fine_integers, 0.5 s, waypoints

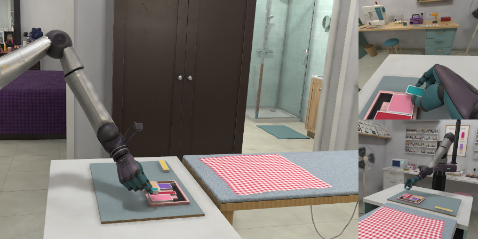R 590 -261 71, 58 -26 -77, -41 -91 0, 9, tips 15 30 124, 15 64 126, 7 45 65, -10 42 59, -22 41 53. Base. Camera 20 -1380 604, 50 84 -23, 86 -50 6
58989,-26057,7073,27628,-5923,10014,920,1476,2991,12437,1509,6362,12564,692,4459,6542,-1041,4164,5857,-2167,4111,5272,0,0,0

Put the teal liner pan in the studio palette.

68481,-27878,5640,28441,-3785,10356,0,1514,3861,12237,1634,5505,12348,684,4414,6565,-1064,4186,5846,-2078,4027,5314,-20,-39,0
